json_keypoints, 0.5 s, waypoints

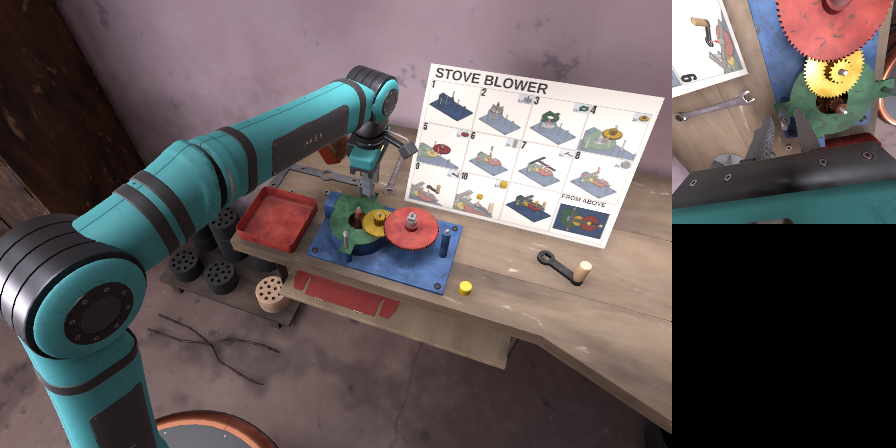R 773 21 889, 0 0 -100, -96 -29 0, 30. Camera 235 -382 1583, 45 44 -77, 63 -78 -7
{"arm": {"points": [773.0, 20.9, 1008.8, 796.6, 28.1, 888.7, 749.0, 13.8, 888.8]}}

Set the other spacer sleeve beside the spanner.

{"arm": {"points": [772.5, 20.7, 1001.1, 785.9, 24.7, 881.1, 758.4, 16.5, 881.2]}}
